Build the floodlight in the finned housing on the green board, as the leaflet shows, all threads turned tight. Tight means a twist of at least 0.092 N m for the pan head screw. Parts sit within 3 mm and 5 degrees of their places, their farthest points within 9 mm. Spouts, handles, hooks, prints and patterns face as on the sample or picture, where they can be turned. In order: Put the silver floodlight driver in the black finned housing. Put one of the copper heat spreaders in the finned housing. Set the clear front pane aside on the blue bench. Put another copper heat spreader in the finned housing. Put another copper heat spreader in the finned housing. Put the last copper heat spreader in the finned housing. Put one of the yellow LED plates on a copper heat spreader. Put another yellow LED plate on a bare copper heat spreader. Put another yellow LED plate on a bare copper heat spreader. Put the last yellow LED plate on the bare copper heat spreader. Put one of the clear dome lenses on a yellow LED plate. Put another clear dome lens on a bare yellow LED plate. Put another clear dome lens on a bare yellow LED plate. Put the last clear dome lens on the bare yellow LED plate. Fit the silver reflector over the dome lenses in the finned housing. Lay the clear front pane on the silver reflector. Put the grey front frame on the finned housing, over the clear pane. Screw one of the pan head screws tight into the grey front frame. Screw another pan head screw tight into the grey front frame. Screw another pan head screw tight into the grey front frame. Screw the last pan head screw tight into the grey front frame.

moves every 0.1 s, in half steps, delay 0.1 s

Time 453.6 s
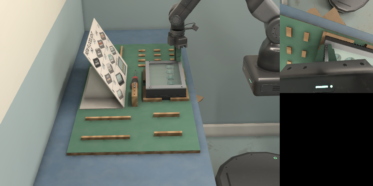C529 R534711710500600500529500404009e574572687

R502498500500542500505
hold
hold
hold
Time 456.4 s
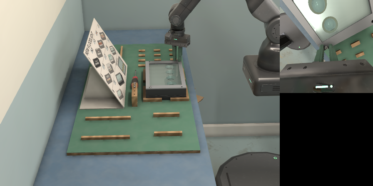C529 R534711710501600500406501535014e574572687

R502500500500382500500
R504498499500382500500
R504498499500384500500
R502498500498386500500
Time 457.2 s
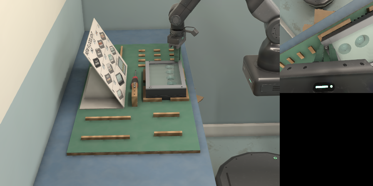C529 R534711710500600500463500407014e574572687

R502500500500498500500
hold
hold
hold
hold
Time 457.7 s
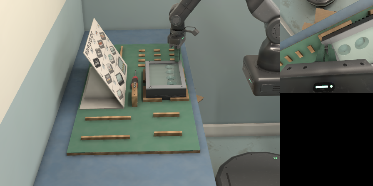C529 R534711710500600500466500406009e574572687

R502498500500530500500
R502498500500564500500
R502498500500590500500
R502498500502606500500
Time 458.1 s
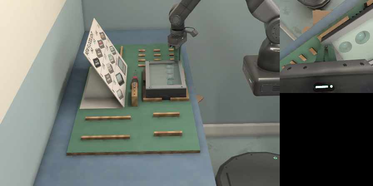C529 R534711710500600500444500417009e574572687

R502498498502614500500
R502498498500616500500
R502498498500616500500
R502498498500618500500
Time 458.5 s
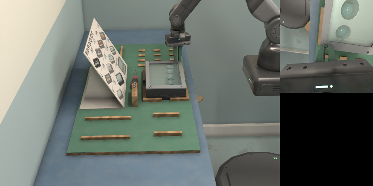C529 R534711710500600500401500487009e574572687

R502498498500618500500
R502498498500616500500
R502498498500616500500
R502498498500618500500
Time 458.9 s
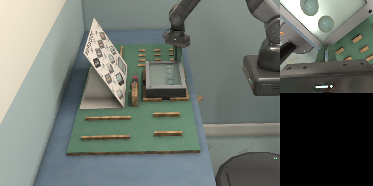C529 R534711710501600500427500569009e574572687

R502498498500618500500
R502498498500616500500
R502498498500616500500
R502498498500618502500
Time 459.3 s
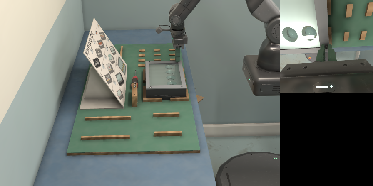C529 R534711710501600500508500600009e574572687

R502498498500618502500
R502498498500616500500
R502498498500616500500
R502498498500618500500
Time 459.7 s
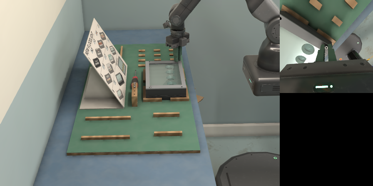C529 R534711710500600500583500556009e574572687

R502498500500618500500
R502498500500616502500
R502498500500616502500
R502498498500618500500
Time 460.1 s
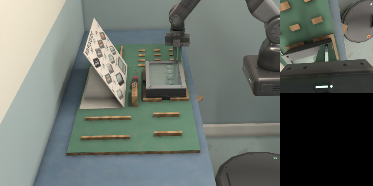C529 R534711710500600500596500470009e574572687

R502498498500618500500
R502498498500614500500
R502498500500596500500
R502498500500574500510
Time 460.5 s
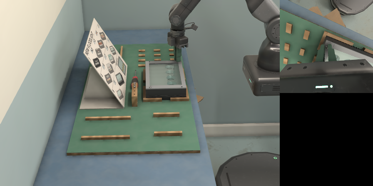C529 R534711710500600500537500407009e574572687

R502498500500542500505
hold
hold
hold
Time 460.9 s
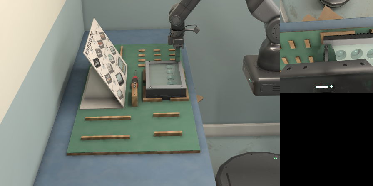C529 R534711710500600500503500400010e574572687

hold
R502498498500496500500
R502498498500472500500
R502498500500440502500
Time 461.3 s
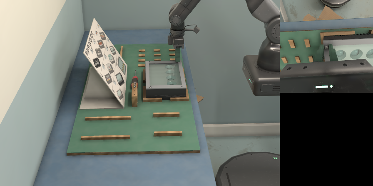C529 R534711710500600500507500400014e574572687

R502498500500412502500
R502498500500394500500
R502498500500384500500
R502498500500382500500
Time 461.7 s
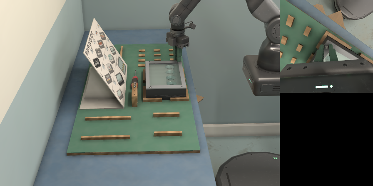C529 R534711710500600500570500429014e574572687

R502498500500384500500
R502498500500384500500
R502500500500384500500
R504500499500382500500
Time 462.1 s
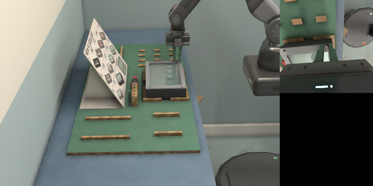C529 R534711710500600500600500510014e574572687

R502498498500382500500
R502498498500384500500
R502498500500384500500
R502498500500382500500
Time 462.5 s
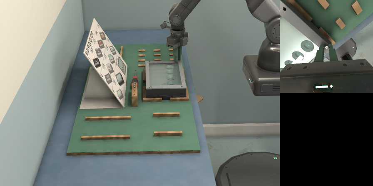C529 R534711710500600500555500584014e574572687

R502498500500382500500
R502498500500384500500
R502498500500384500500
R502500500500384500500
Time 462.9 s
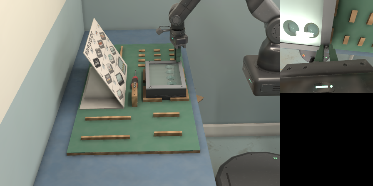C529 R534711710500600500469500595014e574572687

R502500500500384500500
R502498500500382500500
R502498500500382500500
R502498500500384500500
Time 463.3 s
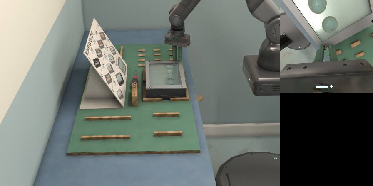C529 R534711710501600500406500535014e574572687

R502498500500384500500
R502498500500384500500
R504500499500382500500
R504500497500386500500
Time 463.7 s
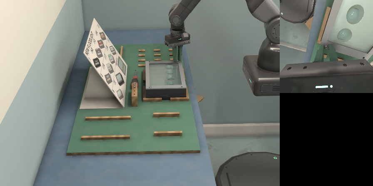C529 R534711710501600500414501449014e574572687

R502500498498404500500
R502500500498426500486
R502500502500458500500
R502498500
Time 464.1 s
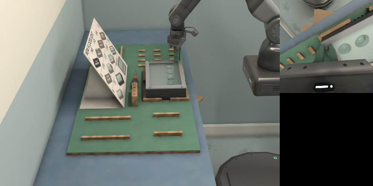C529 R534711710500600500463500407014e574572687

hold
hold
hold
R502498500500530500500
R502498500500562500500
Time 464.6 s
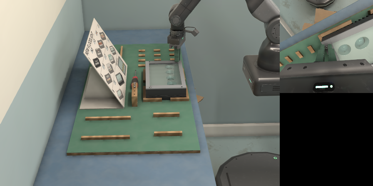C529 R534711710501600500462500407009e574572687

R502498500500588500500
R502498500500606500500
R502498498500616500500
R502498498502618500500
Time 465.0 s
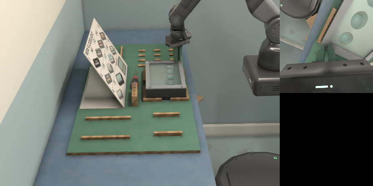C529 R534711710501600500411500455009e574572687

R502498498502616500500
R502498498500616500500
R502498498500616500500
R502498498500616500500
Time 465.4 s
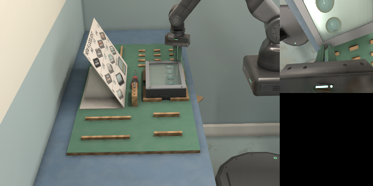C529 R534712710501600500409501541009e574572687

R502498498500618500500
R502498498500618500500
R502498498500616500500
R502498498500616500500
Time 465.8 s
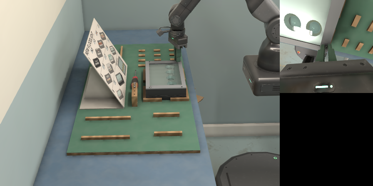C529 R534712710501600500475500597009e574572687

R502498498500616500500
R502498498500618500500
R502498498500618500500
R502498498500616500500
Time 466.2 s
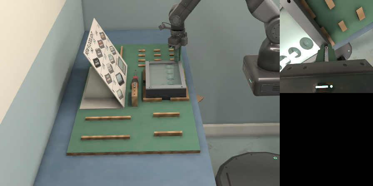C529 R534712710500600500560500580009e574572687

R502498498500616500500
R502498500500618500500
R502498500500618500500
R502498500500616500500
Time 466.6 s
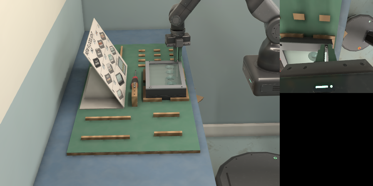C529 R534712710500600500600500503009e574572687

R502498498500616500500
R502496498500616500500
R502496500500616500500
R502496500500614500500
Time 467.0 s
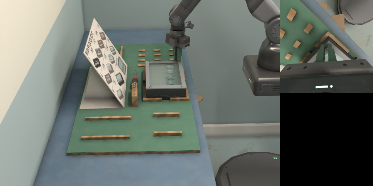C529 R534712710500600500566500425009e574572687

R502496500500598500500
R502496500502574500510
R502496498502542500505
R502496498500514500500
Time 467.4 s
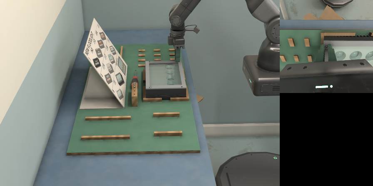C529 R534712710500600500506500400009e574572687

hold
hold
R502498500
R502500500500494500500
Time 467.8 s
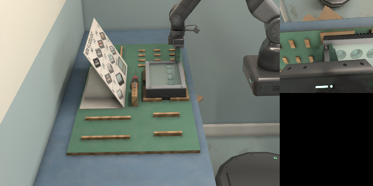C529 R534711710500600500503500400014e574572687

R502498500500470500500
R502496500500442500500
R502498500500414500500
R502498500500392500500
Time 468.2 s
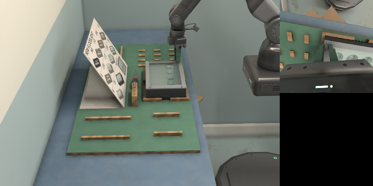C529 R534711710500600500534500406014e574572687

R502498500500384500500
R502498500500384500500
R502500500500384500500
R502500498498384500500
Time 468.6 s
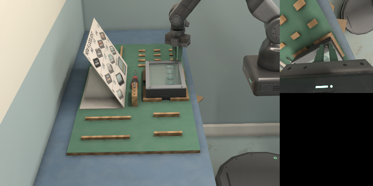C529 R534711710500600500594500466014e574572687

R502498498498384500500
R502498500500384500500
R502498500500382500500
R504498499500382500500
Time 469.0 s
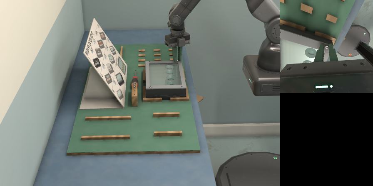C529 R534711710500600500586500552014e574572687

R502498500500384500500
R502498500500384500500
R502500500500384500500
R502500500500384500500
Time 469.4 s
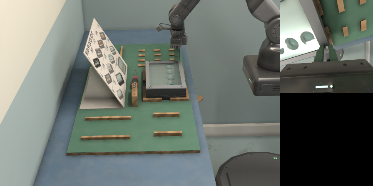C529 R534711710501600500513500599014e574572687

R502498500500384500500
R502498500500384500500
R504498499500384500500
R504498499500382500500
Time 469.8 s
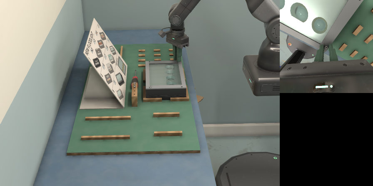C529 R534711710501600500432500573014e574572687

R502498500498382500500
R500500500498384500500
R502500500500384502500
R502498498500384502500
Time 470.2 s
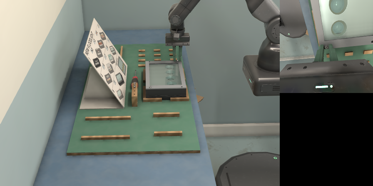C529 R534711710501600500400501492014e574572687

R502498498500384500500
R502498500500386500500
R502500500500404500500
R502500500500426500486
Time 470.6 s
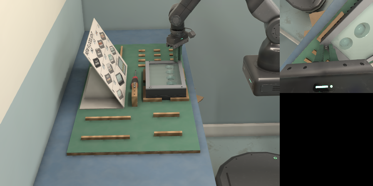C529 R534711710500600500441500419014e574572687

R502500500500458500500
hold
hold
hold
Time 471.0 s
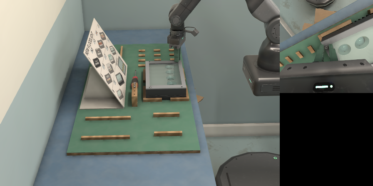C529 R534711710501600500464500407011e574572687

hold
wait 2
R502500500500528502500
R502500500500562500500
R502500500500588500500
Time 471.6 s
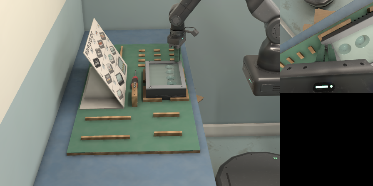C529 R534711710500600500456500410008e574572687

R502500500500606500500
R502500498500614500500
R502500498500616500500
R502498498500616500500
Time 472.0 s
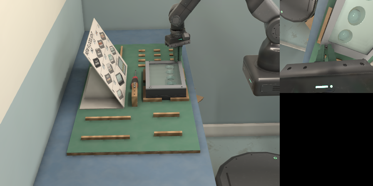C529 R534711710501600500406500466008e574572687

R502498498500616500500
R502498498500618500500
R502498498500618500500
R502498498500616500500
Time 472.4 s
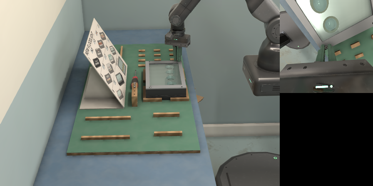C529 R534711710500600500415501552008e574572687

R502498498500616500500
R502498498500616500500
R502498498500616500500
R502498500500616500500
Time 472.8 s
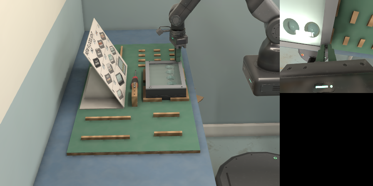C529 R534711710500600500486500599008e574572687

R502498500500616500500
R502498500500616500500
R502498498500616500500
R502498498500616500500
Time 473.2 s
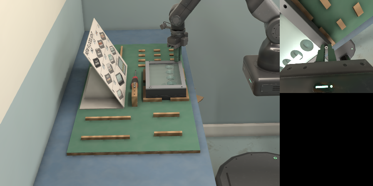C529 R534712710500600500568500573008e574572687

R502498500500616500500
R502498500500616500500
R502498500500618500500
R502498500500618500500
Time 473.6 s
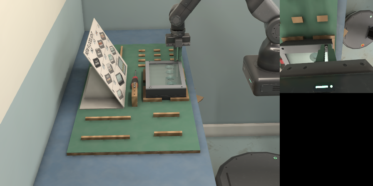C529 R534712710500600500600500493008e574572687

R502498500500612500500
R502498500500596500500
R502498500500574500500
R502498500500542500500
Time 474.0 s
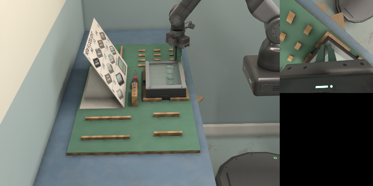C529 R534712710500600500563500422008e574572687

R502498500500516500500
hold
hold
R502498500500530500500
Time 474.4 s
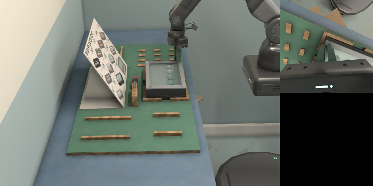C529 R534712710500600500547500412008e574572687

R502498500500558500500
R502498500500560500500
R502498500500550500510
R502498500500530500507
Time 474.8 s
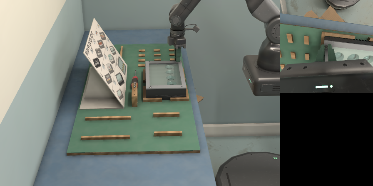C529 R534712710500600500517500401008e574572687

hold
hold
hold
hold
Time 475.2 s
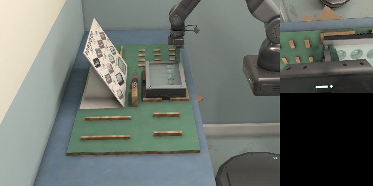C529 R534711710500600500504500400016e574572687

hold
hold
R502498498500474500500
R502496498500444500500
R502496500500422500500
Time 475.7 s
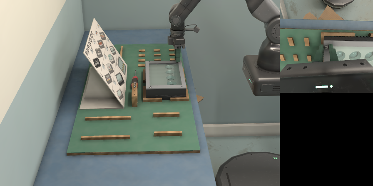C529 R534711710500600500518500402015e574572687

R502498500500406500500
R502498500500398502500
R502498500500396502500
R502498500500398500500
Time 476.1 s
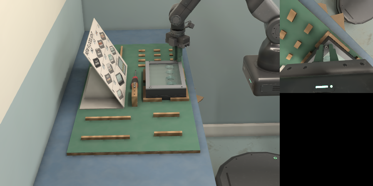C529 R534711710500600500578500438015e574572687

R502500500500398500500
R502500500500398500500
R504498499500398500500
R502498498500396500500
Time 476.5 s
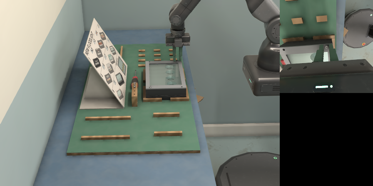C529 R534711710500600500599500511015e574572687

R502498500500396500500
R502498500500398500500
R502498500500400500500
R502500500500414500500
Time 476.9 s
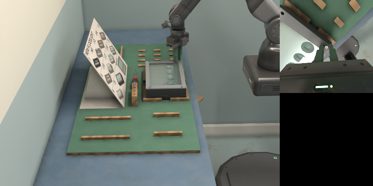C529 R534711710500600500563500578015e574572687

R502502500500434500485
R502500500500464500500
hold
hold
